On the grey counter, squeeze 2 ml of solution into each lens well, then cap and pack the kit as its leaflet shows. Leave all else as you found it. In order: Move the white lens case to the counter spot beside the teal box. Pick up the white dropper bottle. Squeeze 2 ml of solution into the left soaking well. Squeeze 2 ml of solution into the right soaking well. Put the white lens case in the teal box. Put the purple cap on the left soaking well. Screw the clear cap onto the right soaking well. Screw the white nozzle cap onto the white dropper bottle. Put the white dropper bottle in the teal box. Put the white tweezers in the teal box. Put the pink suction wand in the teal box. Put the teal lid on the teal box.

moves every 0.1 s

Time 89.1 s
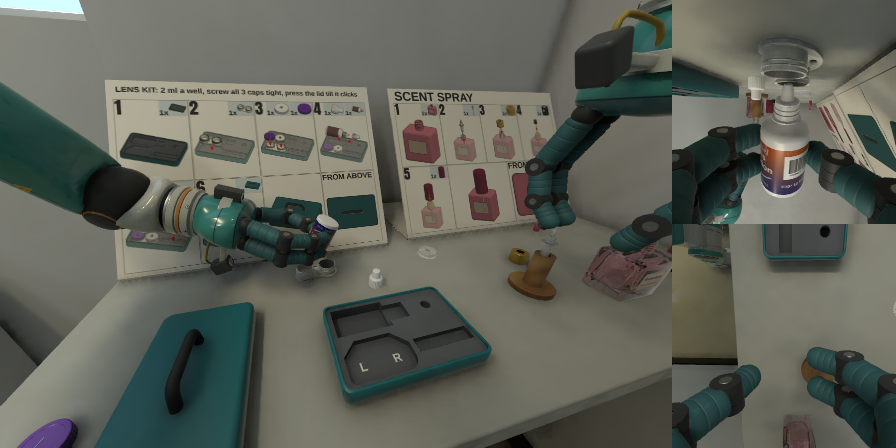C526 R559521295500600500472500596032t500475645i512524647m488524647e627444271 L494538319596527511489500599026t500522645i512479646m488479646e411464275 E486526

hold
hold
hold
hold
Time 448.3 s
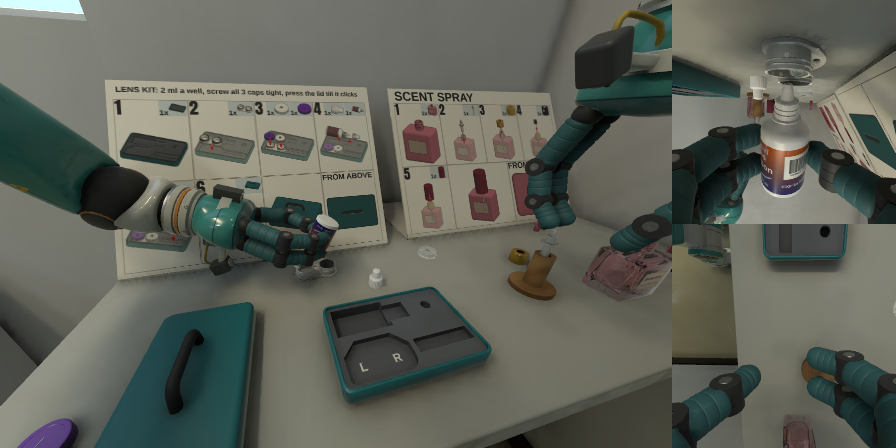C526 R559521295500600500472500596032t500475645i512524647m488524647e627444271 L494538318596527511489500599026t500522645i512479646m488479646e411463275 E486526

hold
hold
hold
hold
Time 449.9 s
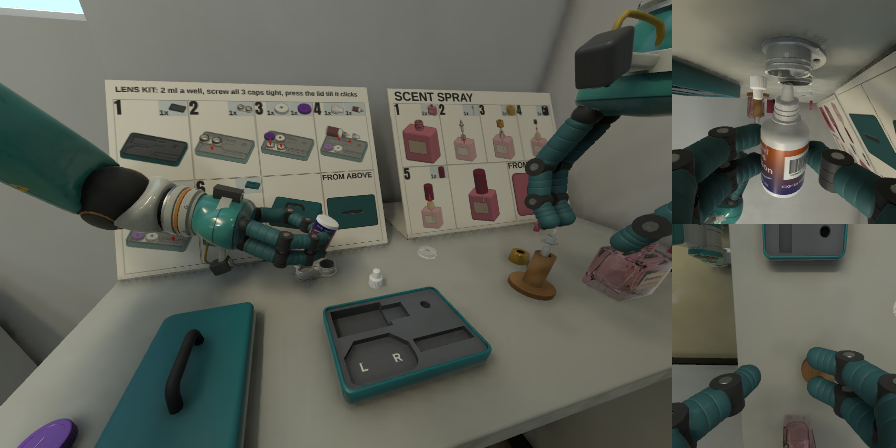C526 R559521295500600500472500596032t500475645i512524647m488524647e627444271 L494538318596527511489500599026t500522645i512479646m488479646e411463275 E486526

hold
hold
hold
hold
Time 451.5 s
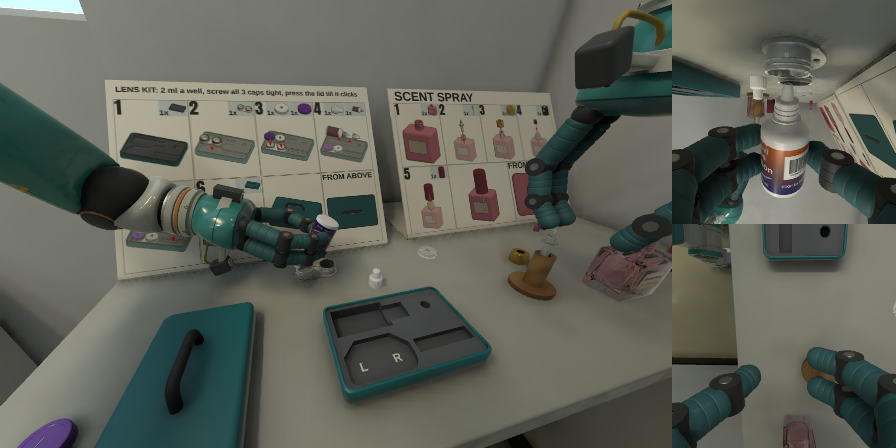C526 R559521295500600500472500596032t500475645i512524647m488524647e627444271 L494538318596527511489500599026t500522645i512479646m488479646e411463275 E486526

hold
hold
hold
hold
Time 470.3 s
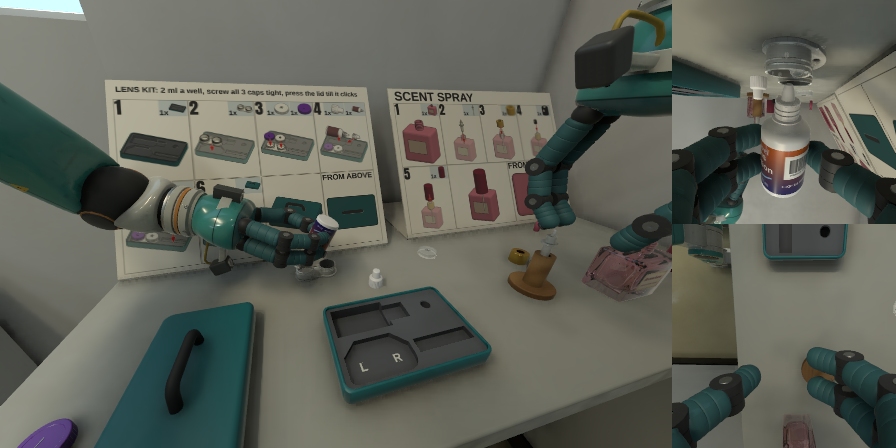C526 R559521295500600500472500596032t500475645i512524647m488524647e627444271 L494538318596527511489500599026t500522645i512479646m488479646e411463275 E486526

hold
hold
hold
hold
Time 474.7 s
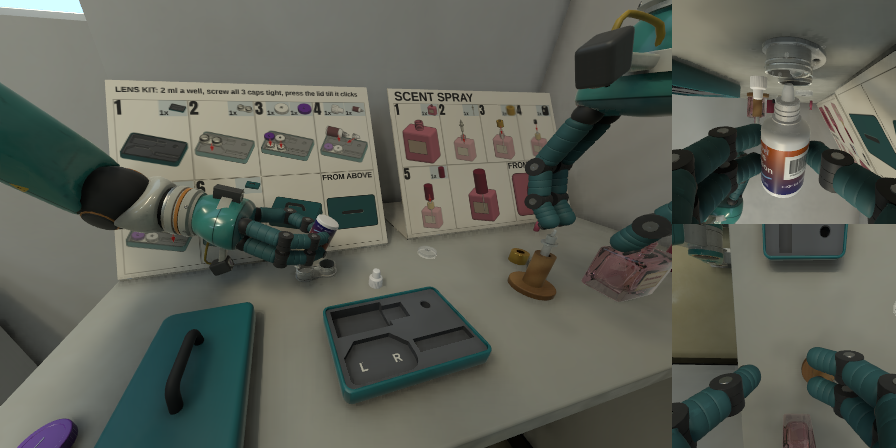C526 R559521295500600500472500596032t500475645i512524647m488524647e627444271 L494538318596527511489500599026t500522645i512479646m488479646e411463275 E486526

hold
hold
hold
hold
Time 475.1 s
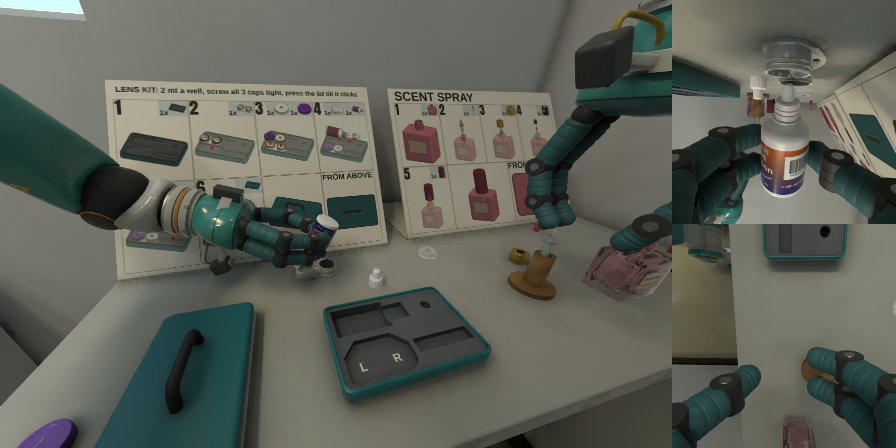C526 R559521295500600500472500596032t500475645i512524647m488524647e627444271 L494538318596527511489500599026t500522645i512479646m488479646e411463275 E486526

hold
hold
hold
hold
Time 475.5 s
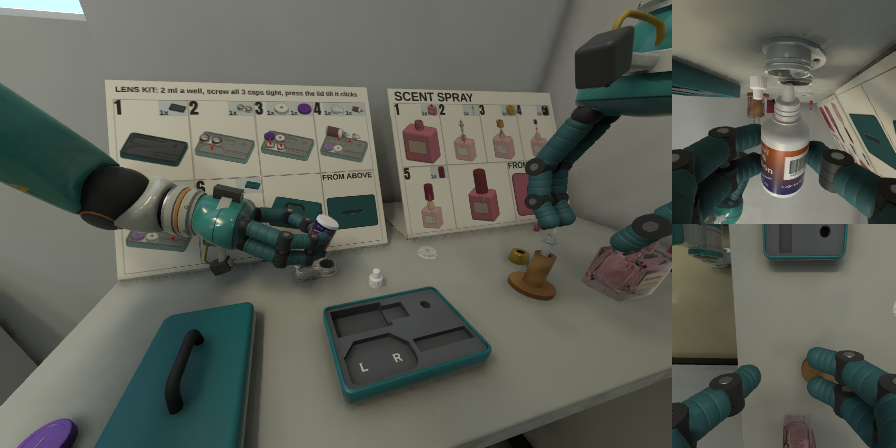C526 R559521295500600500472500596032t500475645i512524647m488524647e627444271 L494538318596527511489500599026t500522645i512479646m488479646e411463275 E486526

hold
hold
hold
hold
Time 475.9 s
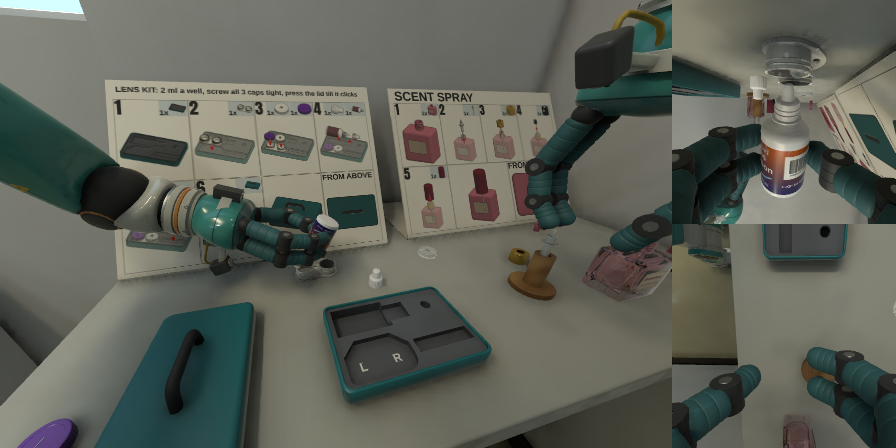C526 R559521295500600500472500596032t500475645i512524647m488524647e627444271 L494538318596527511489500599026t500522645i512479646m488479646e411463275 E486526

hold
hold
hold
hold
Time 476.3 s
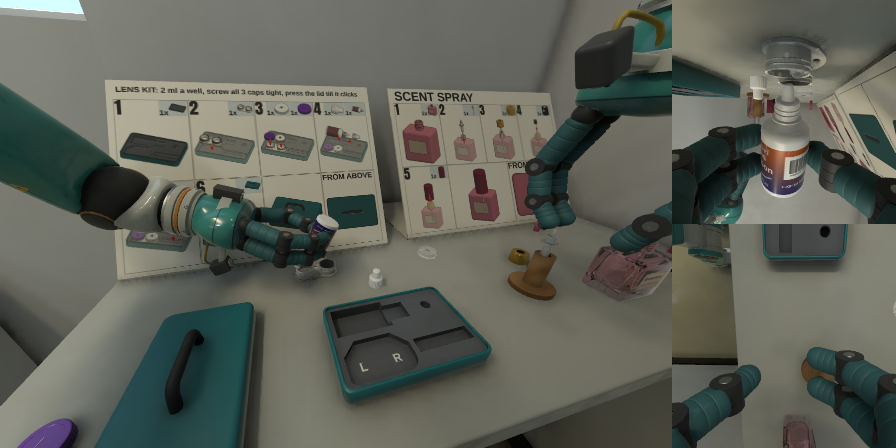C526 R559521295500600500472500596032t500475645i512524647m488524647e627444271 L494538318596527511489500599026t500522645i512479646m488479646e411463275 E486526

hold
hold
hold
hold
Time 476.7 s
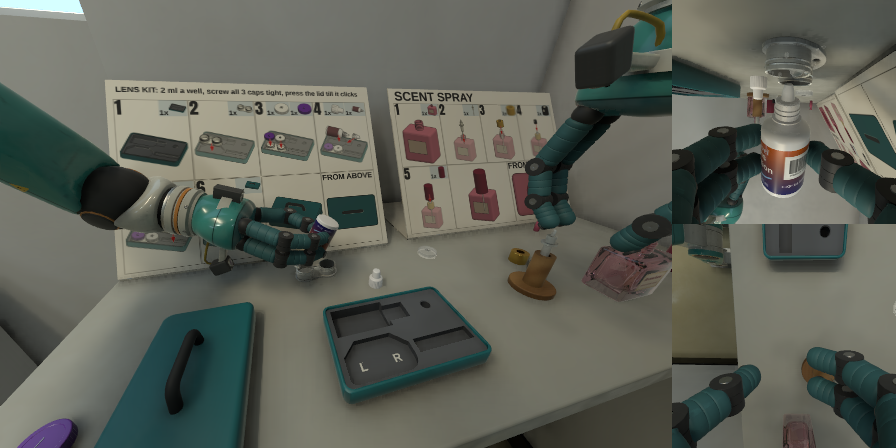C526 R559521295500600500472500596032t500475645i512524647m488524647e627444271 L494538318596527511489500599026t500522645i512479646m488479646e411463275 E486526

hold
hold
hold
hold
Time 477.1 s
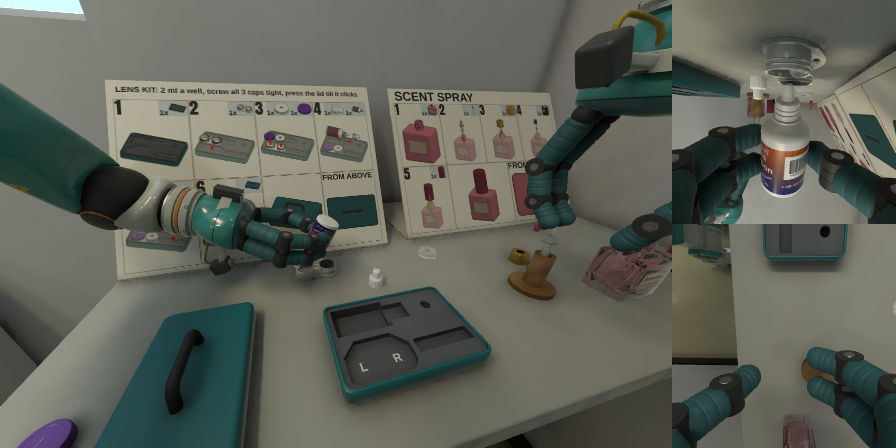C526 R559521295500600500472500596032t500475645i512524647m488524647e627444271 L494538318596527511489500599026t500522645i512479646m488479646e411463275 E486526

hold
hold
hold
hold
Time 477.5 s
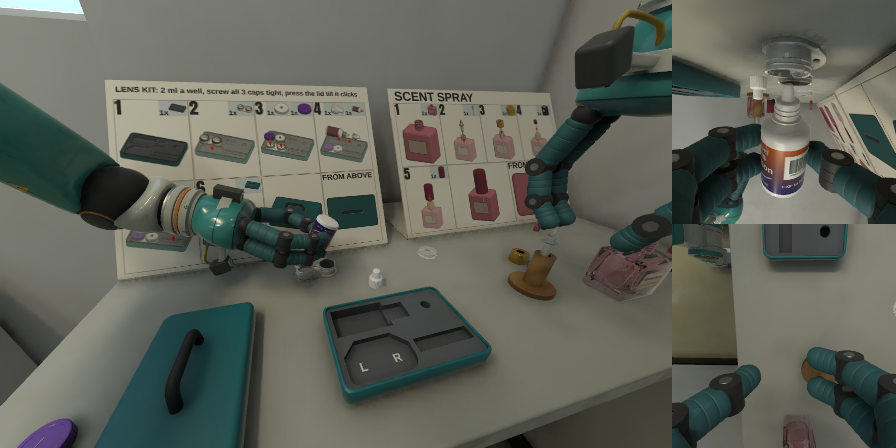C526 R559521295500600500472500596032t500475645i512524647m488524647e627444271 L494538318596527511489500599026t500522645i512479646m488479646e411463275 E486526

hold
hold
hold
hold
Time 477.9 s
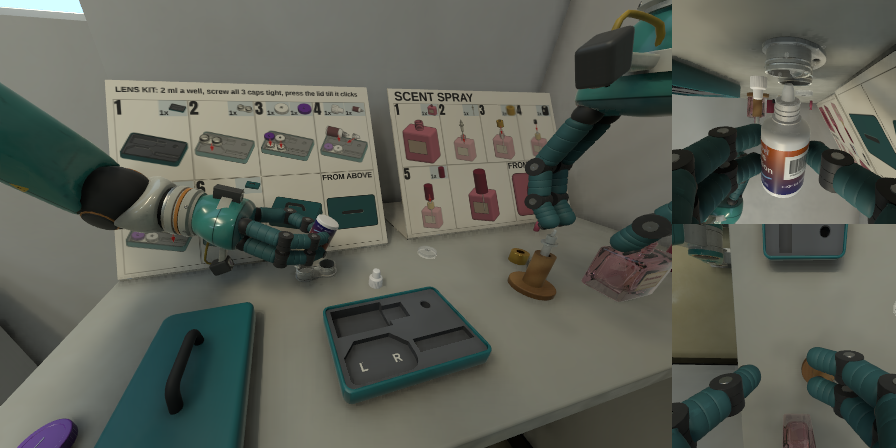C526 R559521295500600500472500596032t500475645i512524647m488524647e627444271 L494538318596527511489500599026t500522645i512479646m488479646e411463275 E486526

hold
hold
hold
hold
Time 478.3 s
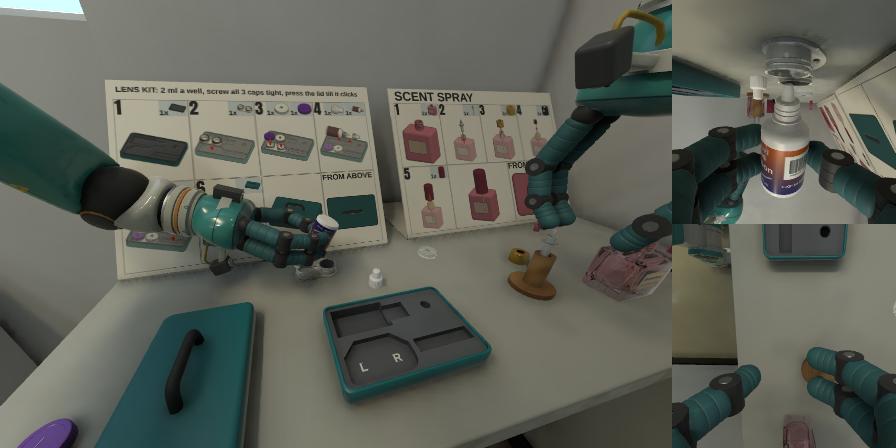C526 R559521295500600500472500596032t500475645i512524647m488524647e627444271 L494538318596527511489500599026t500522645i512479646m488479646e411463275 E486526

hold
hold
hold
hold
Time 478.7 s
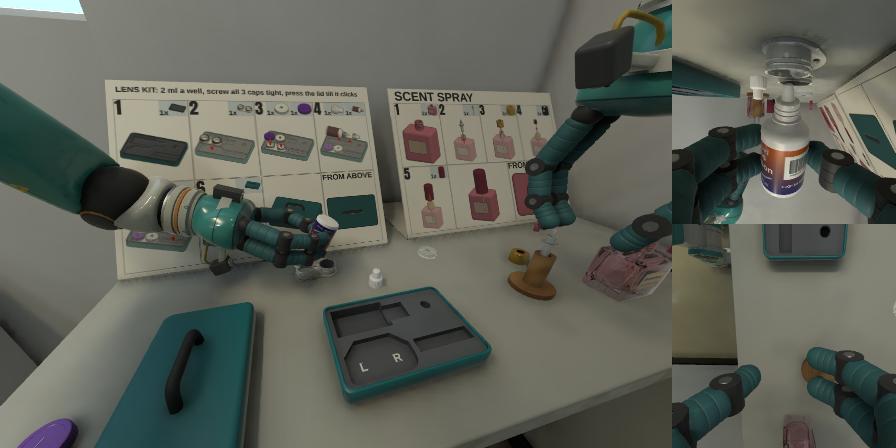C526 R559521295500600500472500596032t500475645i512524647m488524647e627444271 L494538318596527511489500599026t500522645i512479646m488479646e411463275 E486526

hold
hold
hold
hold
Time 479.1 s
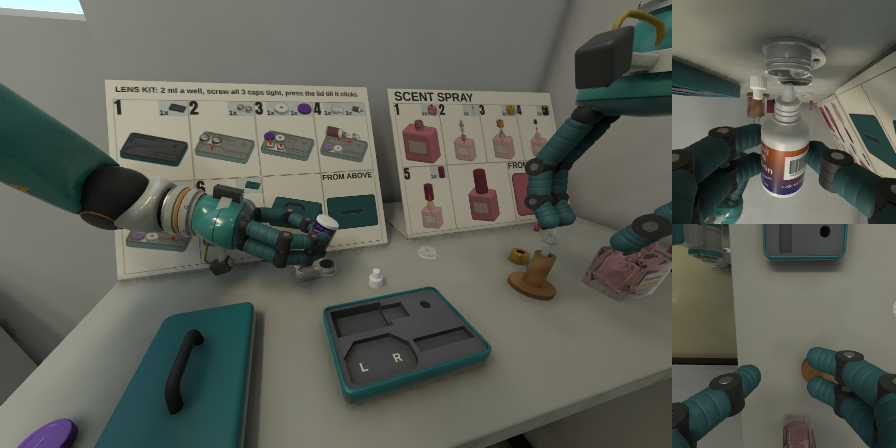C526 R559521295500600500472500596032t500475645i512524647m488524647e627444271 L494538318596527511489500599026t500522645i512479646m488479646e411463275 E486526

hold
hold
hold
hold
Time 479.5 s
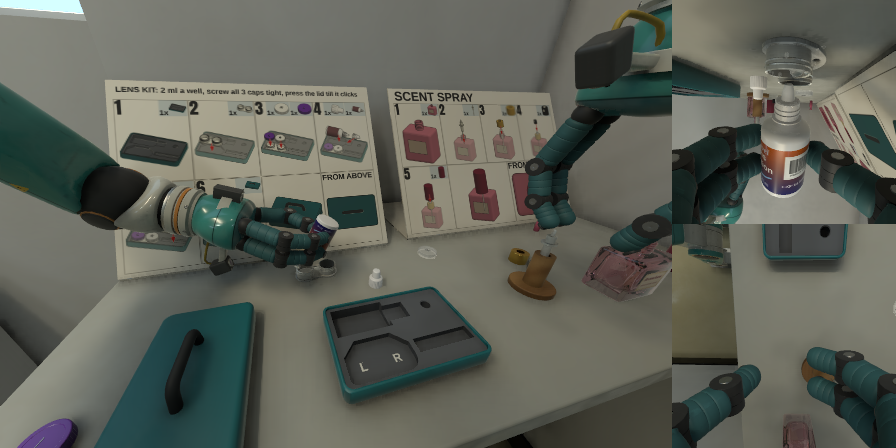C526 R559521295500600500472500596032t500475645i512524647m488524647e627444271 L494538318596527511489500599026t500522645i512479646m488479646e411463275 E486526

hold
hold
hold
hold
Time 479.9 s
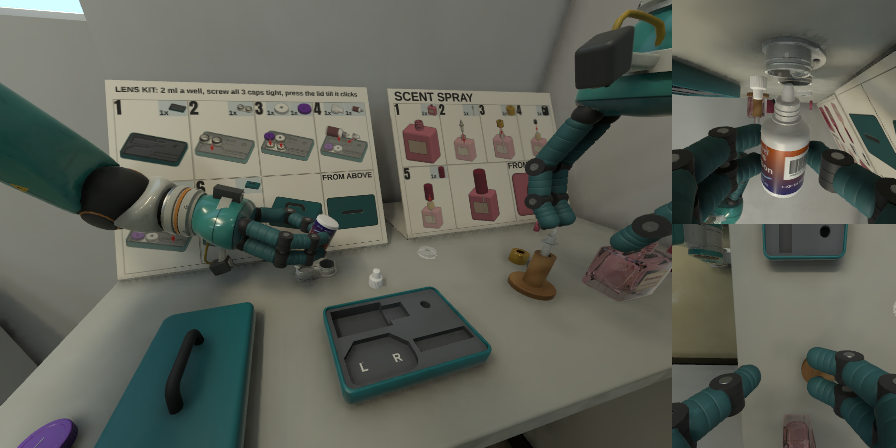C526 R559521295500600500472500596032t500475645i512524647m488524647e627444271 L494538318596527511489500599026t500522645i512479646m488479646e411463275 E486526

hold
hold
hold
hold
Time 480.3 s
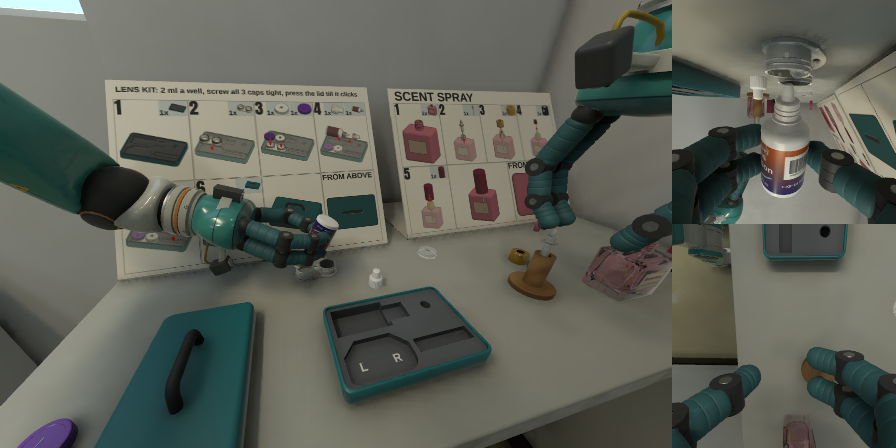C526 R559521295500600500472500596032t500475645i512524647m488524647e627444271 L494538318596527511489500599026t500522645i512479646m488479646e411463275 E486526

hold
hold
hold
hold
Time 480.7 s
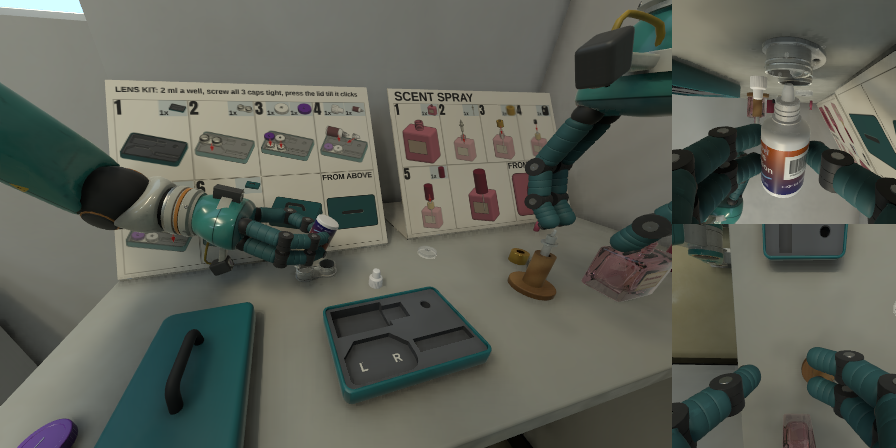C526 R559521295500600500472500596032t500475645i512524647m488524647e627444271 L494538318596527511489500599026t500522645i512479646m488479646e411463275 E486526

hold
hold
hold
hold
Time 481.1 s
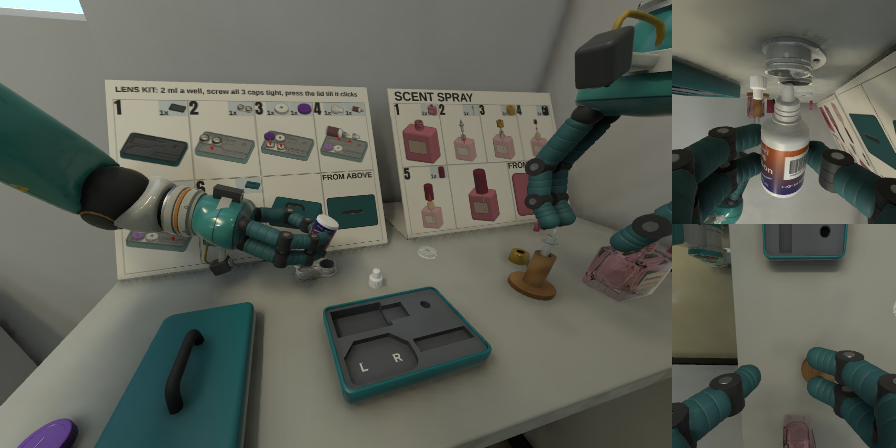C526 R559521295500600500472500596032t500475645i512524647m488524647e627444271 L494538318596527511489500599026t500522645i512479646m488479646e411463275 E486526

hold
hold
hold
hold
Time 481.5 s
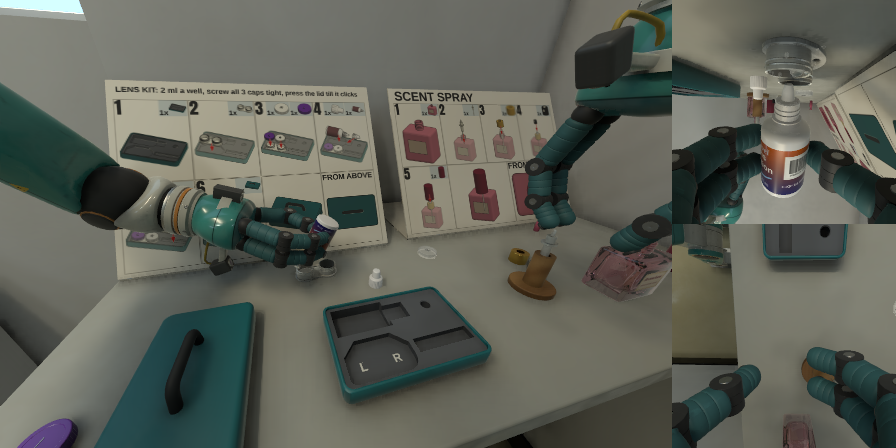C526 R559521295500600500472500596032t500475645i512524647m488524647e627444271 L494538318596527511489500599026t500522645i512479646m488479646e411463275 E486526

hold
hold
hold
hold
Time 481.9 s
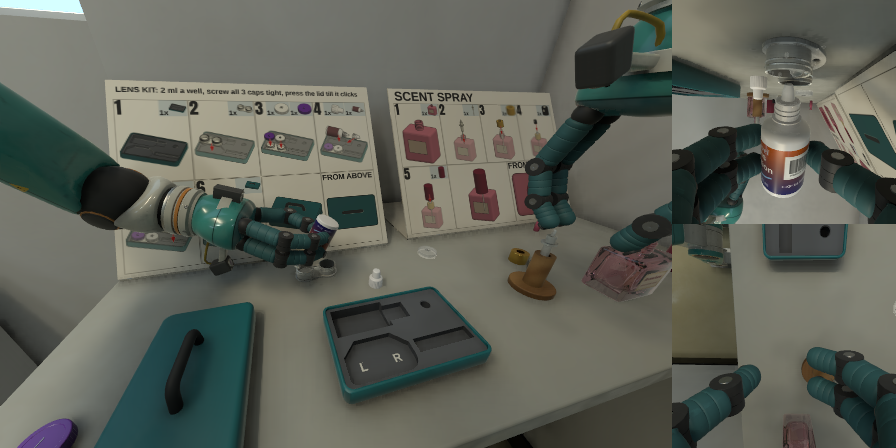C526 R559521295500600500472500596032t500475645i512524647m488524647e627444271 L494538318596527511489500599026t500522645i512479646m488479646e411463275 E486526

hold
hold
hold
hold
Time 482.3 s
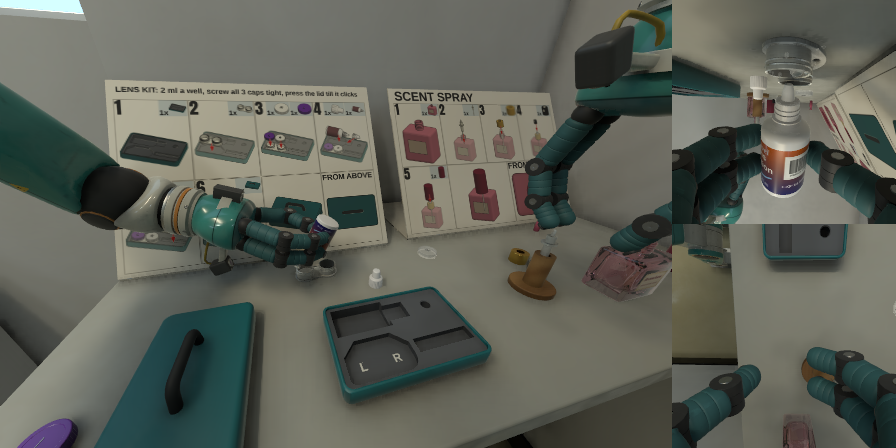C526 R559521295500600500472500596032t500475645i512524647m488524647e627444271 L494538318596527511489500599026t500522645i512479646m488479646e411463275 E486526

hold
hold
hold
hold
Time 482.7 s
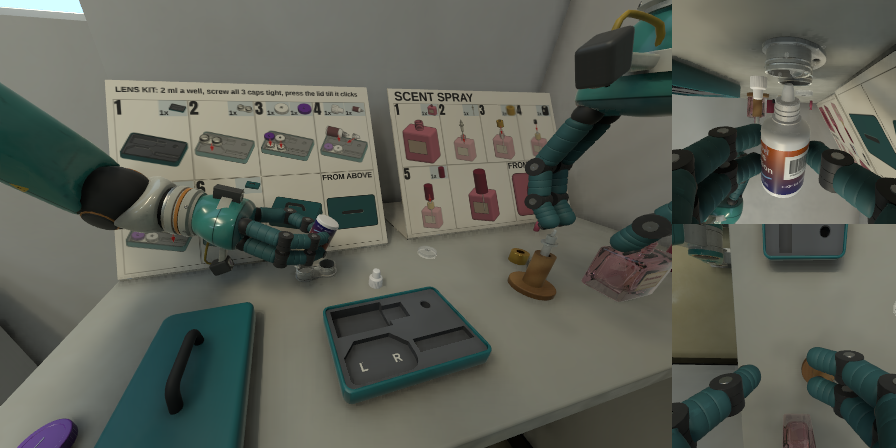C526 R559521295500600500472500596032t500475645i512524647m488524647e627444271 L494538318596527511489500599026t500522645i512479646m488479646e411463275 E486526

hold
hold
hold
hold
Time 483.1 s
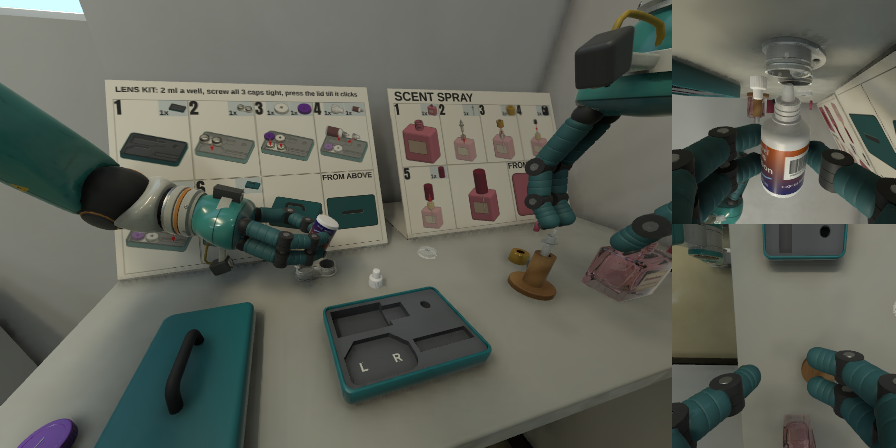C526 R559521295500600500472500596032t500475645i512524647m488524647e627444271 L494538318596527511489500599026t500522645i512479646m488479646e411463275 E486526

hold
hold
hold
hold
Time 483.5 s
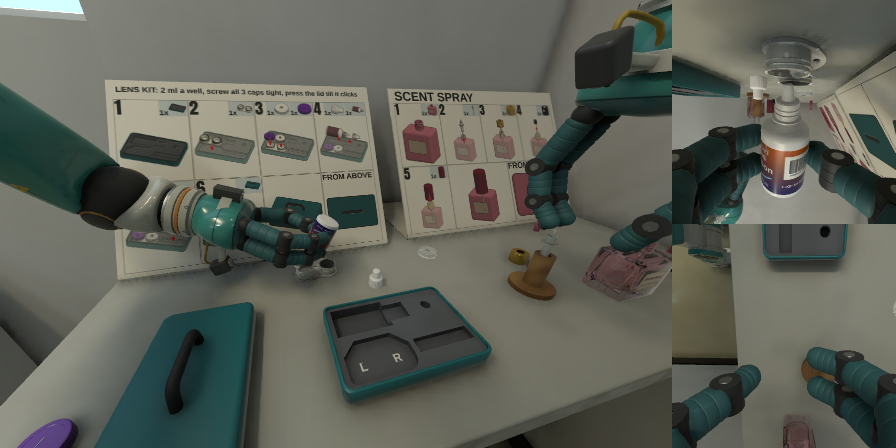C526 R559521295500600500472500596032t500475645i512524647m488524647e627444271 L494538318596527511489500599026t500522645i512479646m488479646e411463275 E486526

hold
hold
hold
hold
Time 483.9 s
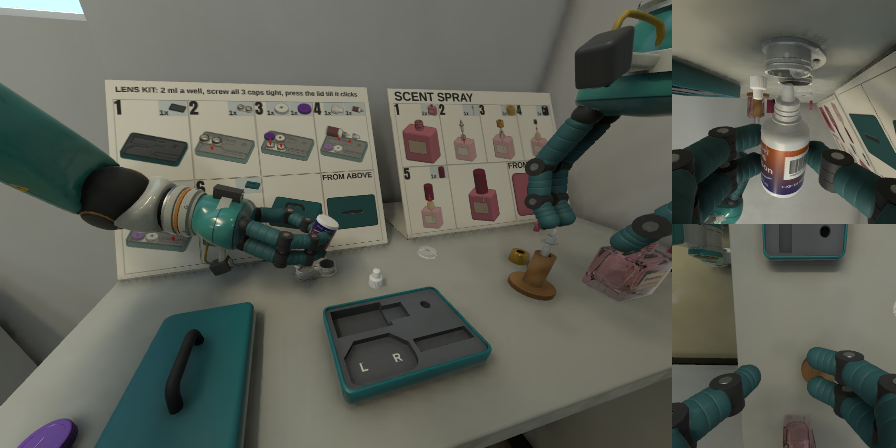C526 R559521295500600500472500596032t500475645i512524647m488524647e627444271 L494538318596527511489500599026t500522645i512479646m488479646e411463275 E486526

hold
Li500509498
hold
hold
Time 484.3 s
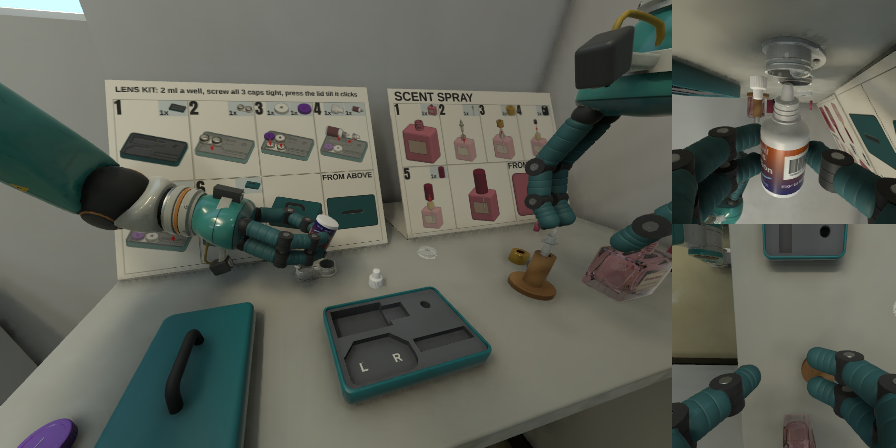C526 R559521295500600500472500596032t500475645i512524647m488524647e627444271 L494538318596527511489500599026t500522645i512479647m488479646e411463275 E486526

hold
hold
hold
hold
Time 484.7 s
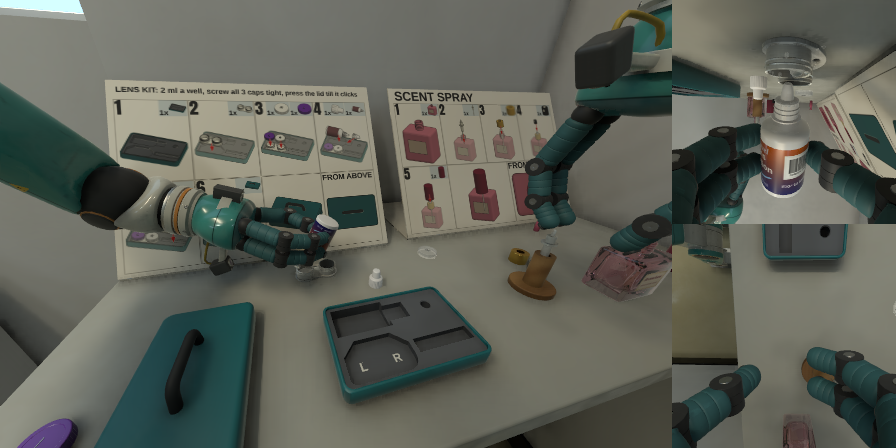C526 R559521295500600500472500596032t500475645i512524647m488524647e627444271 L494538318596527511489500599026t500522645i512479647m488479646e411463275 E486526

hold
hold
hold
hold
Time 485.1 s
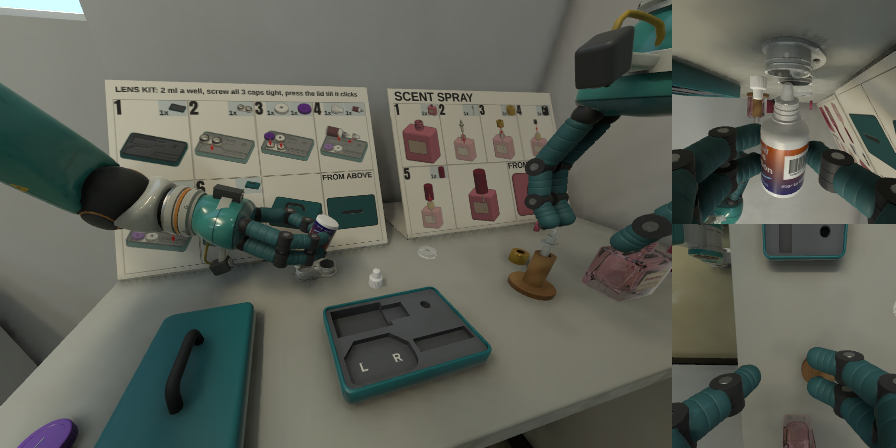C526 R559521295500600500472500596032t500475645i512524647m488524647e627444271 L494538318596527511489500599026t500522645i512479647m488479646e411463275 E486526

hold
hold
hold
hold
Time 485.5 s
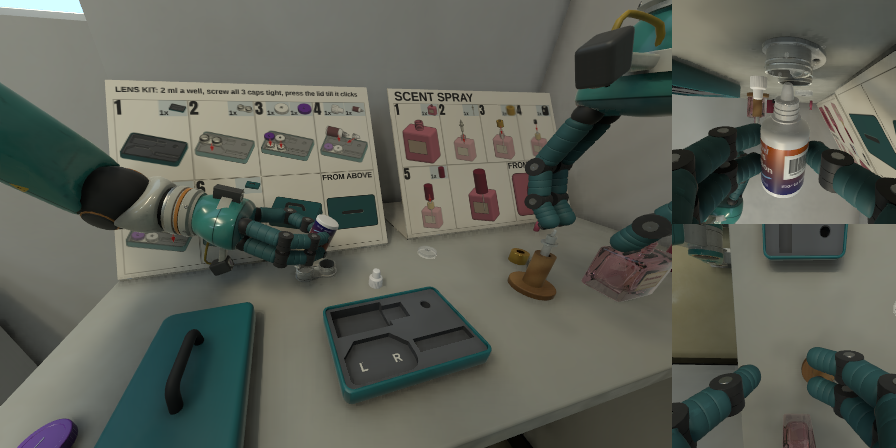C526 R559521295500600500472500596032t500475645i512524647m488524647e627444271 L494538318596527511489500599026t500522645i512479647m488479646e411463275 E486526

hold
hold
hold
hold
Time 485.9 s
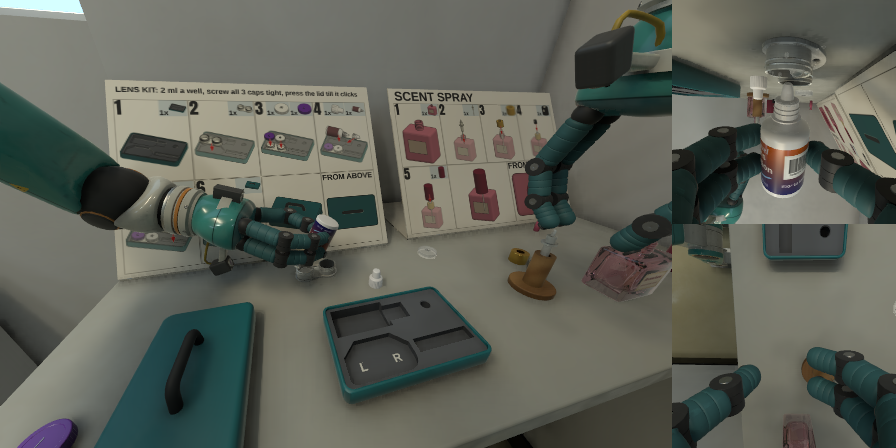C526 R559521295500600500472500596032t500475645i512524647m488524647e627444271 L494538318596527511489500599026t500522645i512479647m488479646e411463275 E486526

hold
hold
hold
hold
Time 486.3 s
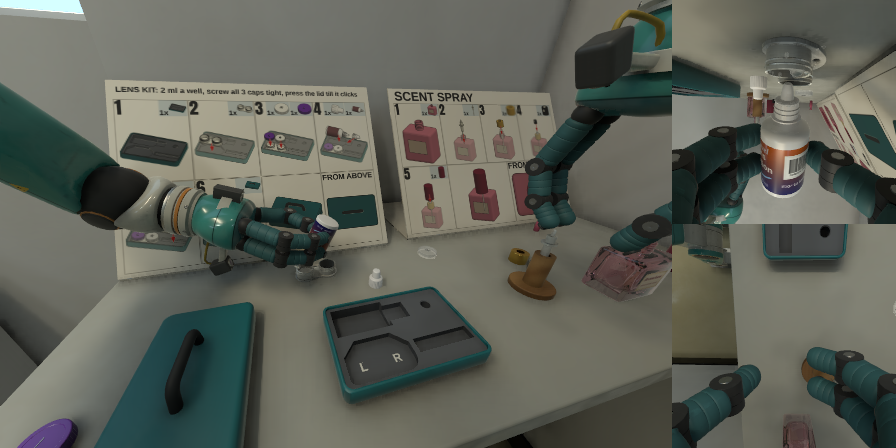C526 R559521295500600500472500596032t500475645i512524647m488524647e627444271 L494538318596527511489500599026t500522645i512479647m488479646e411463275 E486526

hold
hold
hold
hold
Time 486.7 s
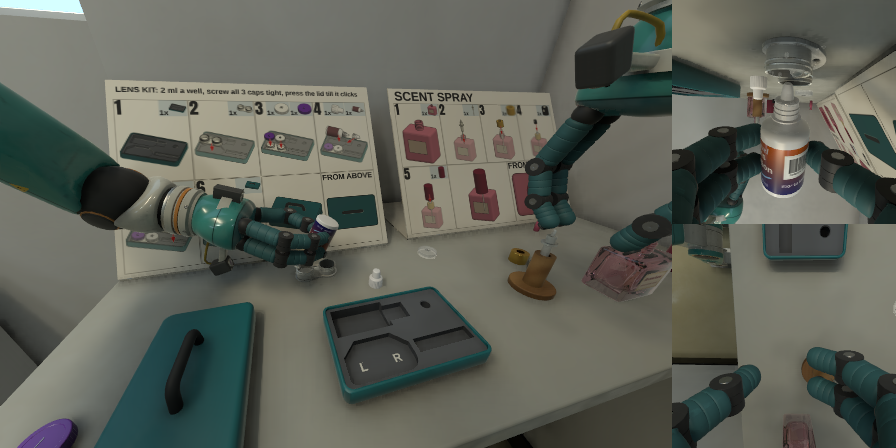C526 R559521295500600500472500596032t500475645i512524647m488524647e627444271 L494538318596527511489500599026t500522645i512479647m488479646e411463275 E486526

hold
hold
hold
hold
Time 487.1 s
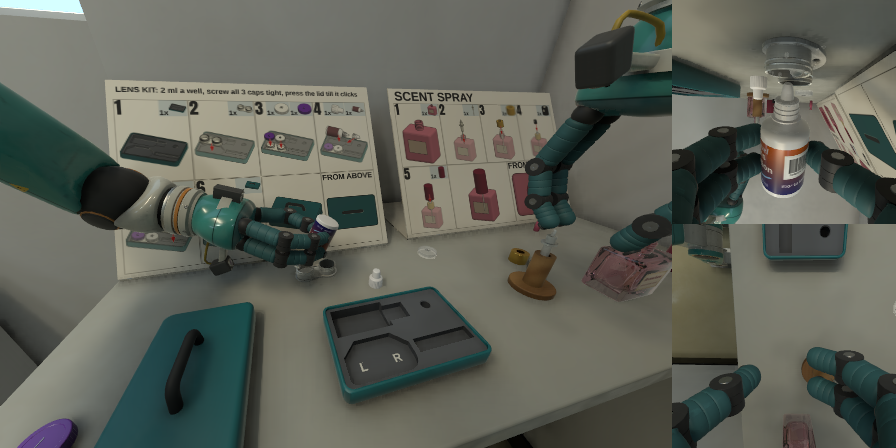C526 R559521295500600500472500596032t500475645i512524647m488524647e627444271 L494538318596527511489500599026t500522645i512479647m488479646e411463275 E486526

hold
hold
hold
hold
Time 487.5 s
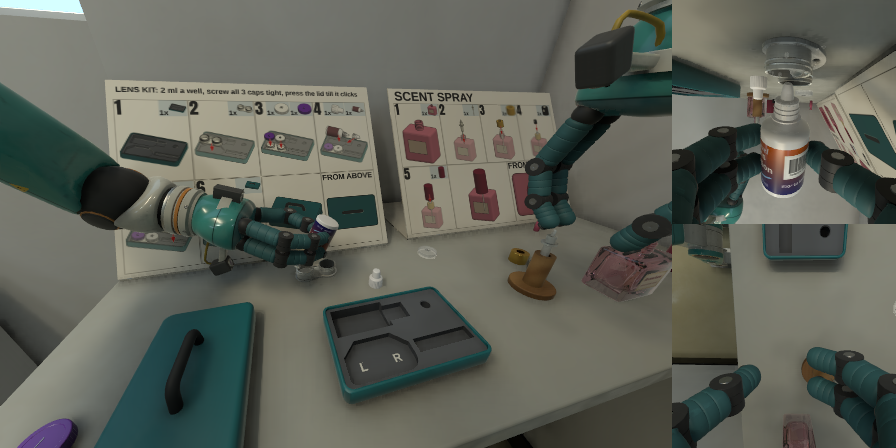C526 R559521295500600500472500596032t500475645i512524647m488524647e627444271 L494538318596527511489500599026t500522645i512479647m488479646e411463275 E486526

hold
hold
hold
hold
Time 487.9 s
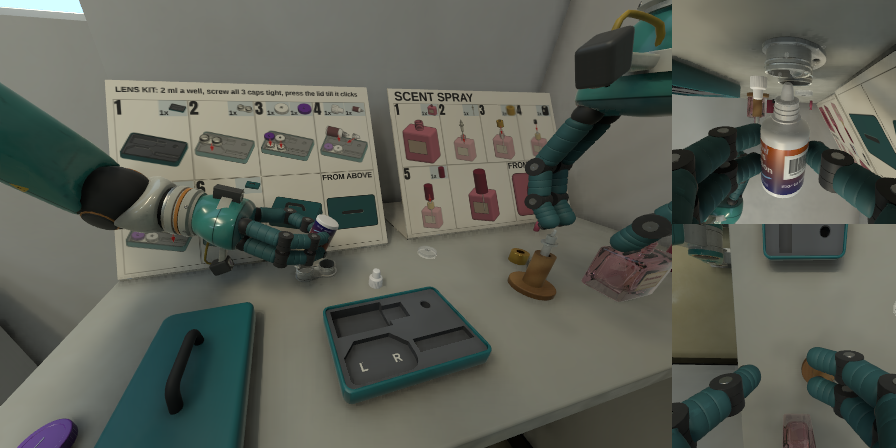C526 R559521295500600500472500596032t500475645i512524647m488524647e627444271 L494538318596527511489500599026t500522645i512479647m488479646e411463275 E486526

hold
hold
hold
hold
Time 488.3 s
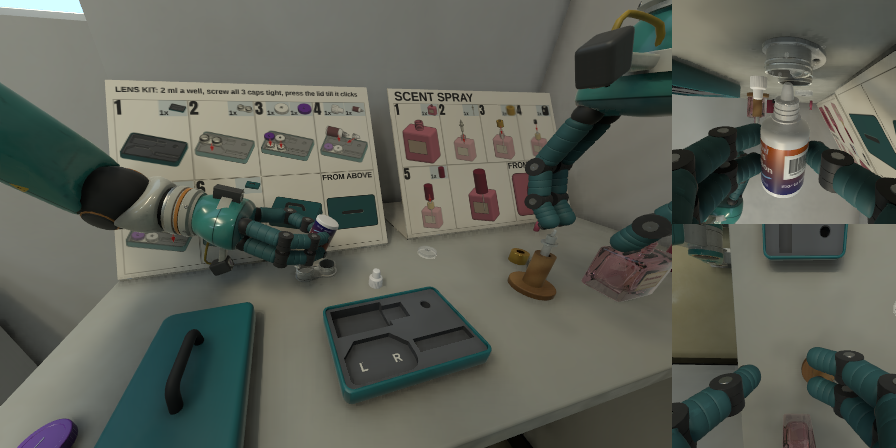C526 R559521295500600500472500596032t500475645i512524647m488524647e627444271 L494538318596527511489500599026t500522645i512479647m488479646e411463275 E486526

hold
hold
hold
hold
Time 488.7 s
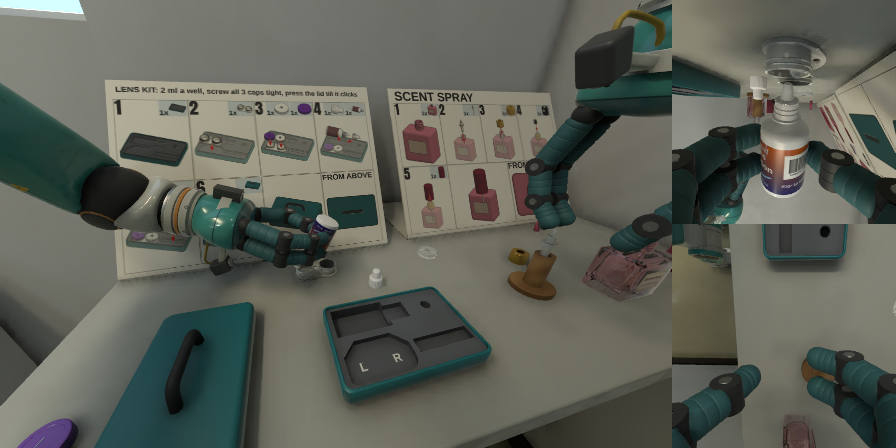C526 R559521295500600500472500596032t500475645i512524647m488524647e627444271 L494538318596527511489500599026t500522645i512479647m488479646e411463275 E486526

Li500510496
hold
hold
hold
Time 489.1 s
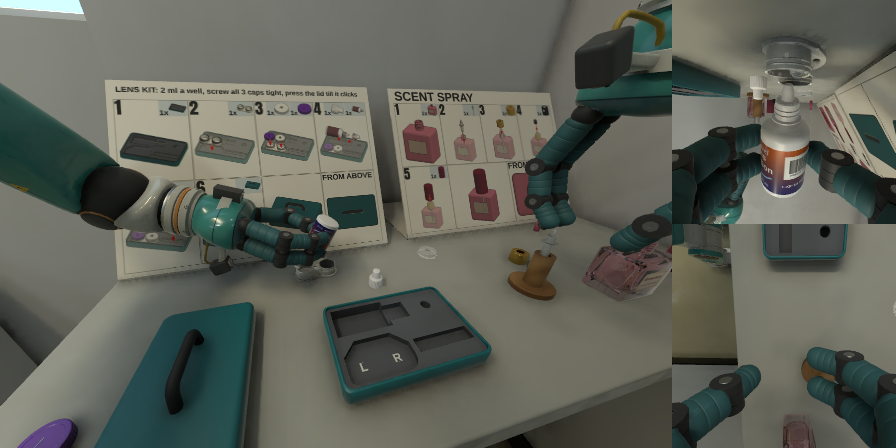C526 R559521295500600500472500596032t500475645i512524647m488524647e627444271 L494538318596527511489500599026t500522645i512479646m488479646e411463275 E486526

hold
hold
hold
hold
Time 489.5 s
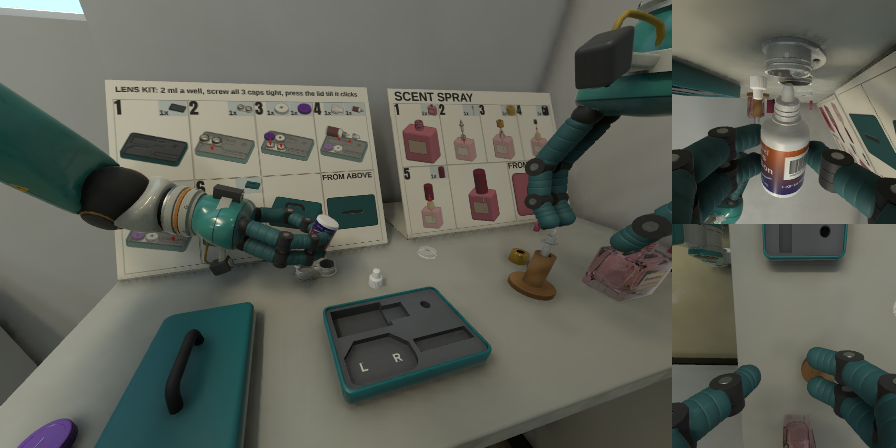C526 R559521295500600500472500596032t500475645i512524647m488524647e627444271 L494538318596527511489500599026t500522645i512479646m488479646e411463275 E486526

hold
hold
hold
hold
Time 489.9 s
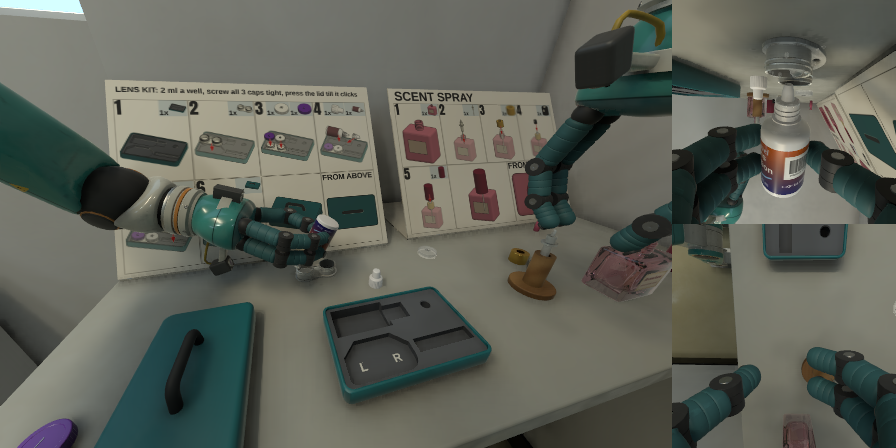C526 R559521295500600500472500596032t500475645i512524647m488524647e627444271 L494538318596527511489500599026t500522645i512479646m488479646e411463275 E486526

hold
hold
hold
hold
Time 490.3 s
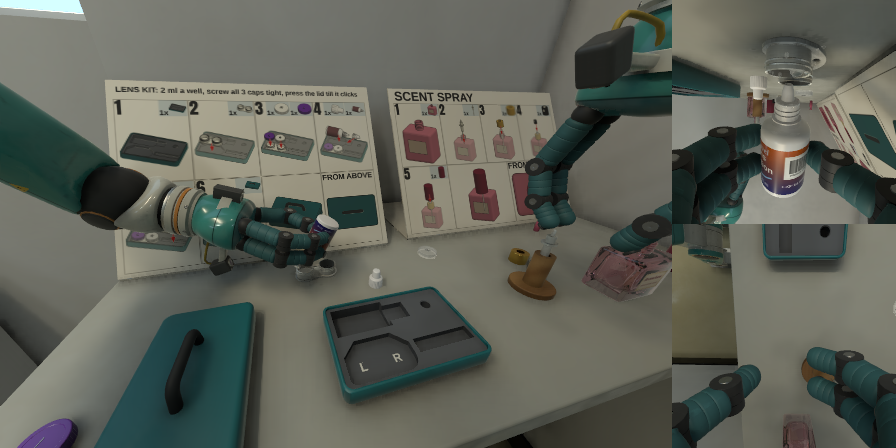C526 R559521295500600500472500596032t500475645i512524647m488524647e627444271 L494538318596527511489500599026t500522645i512479646m488479646e411463275 E486526

hold
hold
hold
hold
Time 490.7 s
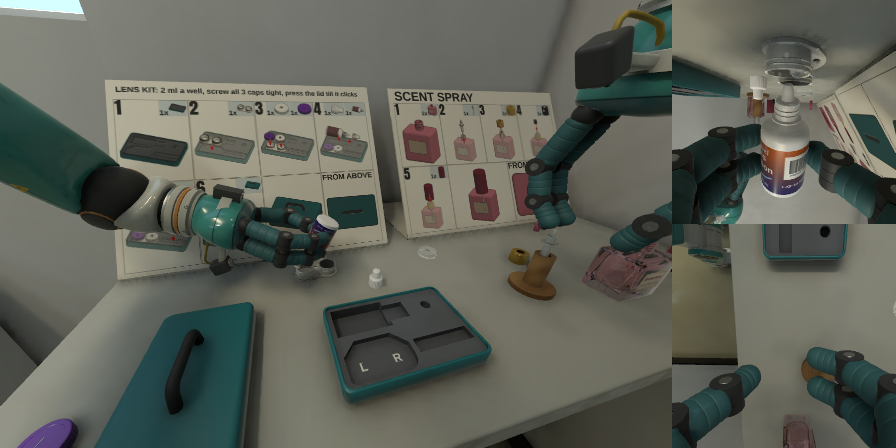C526 R559521295500600500472500596032t500475645i512524647m488524647e627444271 L494538318596527511489500599026t500522645i512479646m488479646e411463275 E486526

hold
hold
hold
hold
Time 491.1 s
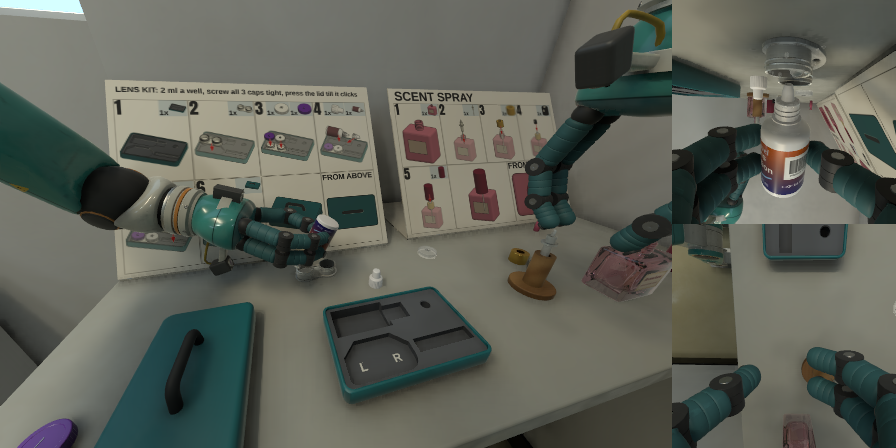C526 R559521295500600500472500596032t500475645i512524647m488524647e627444271 L494538318596527511489500599026t500522645i512479646m488479646e411463275 E486526

hold
hold
hold
hold
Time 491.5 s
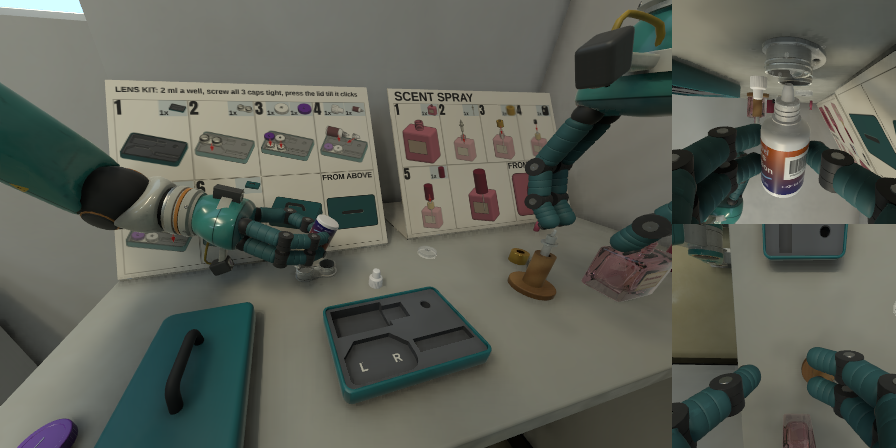C526 R559521295500600500472500596032t500475645i512524647m488524647e627444271 L494538318596527511489500599026t500522645i512479646m488479646e411463275 E486526

hold
hold
hold
hold
